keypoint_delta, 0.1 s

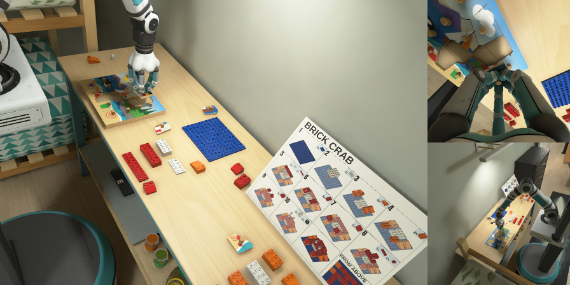R -146 693 1016, 0 100 -1, 59 -1 -81, 8, tips 0 -11 146, 10 -3 146, 7 10 146, -8 11 146, -12 -4 146. Base. Camera 792, 11 67 74, 99 -16 0

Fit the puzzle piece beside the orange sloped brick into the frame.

R499517526504499493494499507t500510494i485503491m491489491r509488491l513505492 B500500500
